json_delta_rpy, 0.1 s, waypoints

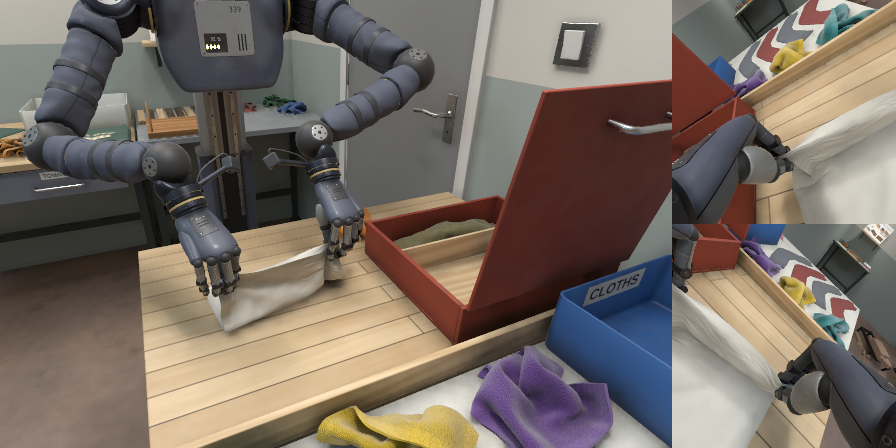R 566 -121 887, -3 8 -100, 96 30 0, 0, tips 12 41 124, 21 47 125, 4 49 126, -12 47 121, -28 49 109. L 540 80 888, 1 -6 -100, -99 -16 0, 0, tips 14 -44 125, 21 -53 126, 4 -50 125, -12 -47 122, -27 -49 110. Base. Camera 1165 -195 1304, -81 37 -46, 41 91 1

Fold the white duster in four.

{"right": {"position": {"x": 14.1, "y": 1.7, "z": -11.2}, "rotation": {"roll": 0.0, "pitch": 0.0, "yaw": 0.5}, "thumb": {"thumb_x": 7.5, "thumb_y": 33.4, "thumb_z": -18.2}, "index": {"index_x": -2.6, "index_y": -19.4, "index_z": -10.1}, "middle": {"middle_x": 1.1, "middle_y": -11.9, "middle_z": -7.5}, "ring": {"ring_x": 0.0, "ring_y": 0.7, "ring_z": 0.9}}, "left": {"position": {"x": 11.1, "y": 1.6, "z": -11.2}, "rotation": {"roll": -0.1, "pitch": 0.0, "yaw": 0.6}, "thumb": {"thumb_x": 6.0, "thumb_y": -37.4, "thumb_z": -20.7}, "index": {"index_x": -2.5, "index_y": 23.4, "index_z": -10.5}, "middle": {"middle_x": 0.7, "middle_y": 10.2, "middle_z": -5.4}, "ring": {"ring_x": 0.0, "ring_y": -0.6, "ring_z": -0.1}, "little": {"little_x": -0.1, "little_y": 0.1, "little_z": 0.0}}, "base": {"forward": 0.1, "left": 0.0, "turn_left": 0.0}}
